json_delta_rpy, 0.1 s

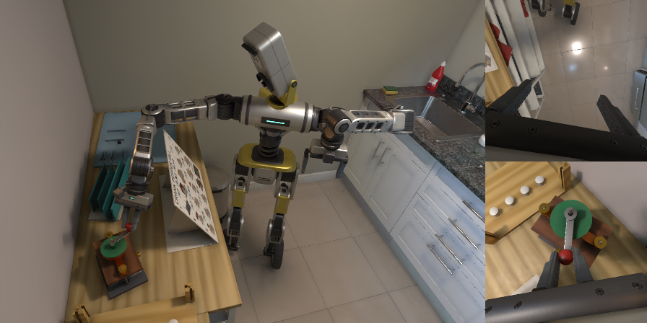R 585 -447 170, 52 -10 -85, -8 -99 7, 22. L 365 172 343, 0 0 -100, 0 100 0, 110. Base. Camera 1180 -57 1047, -75 -4 -66, -13 99 8

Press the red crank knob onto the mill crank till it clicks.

{"right": {"position": {"x": -0.1, "y": -0.1, "z": 3.3}, "rotation": {"roll": 0.6, "pitch": 1.8, "yaw": -0.1}, "grip": 0.00}}
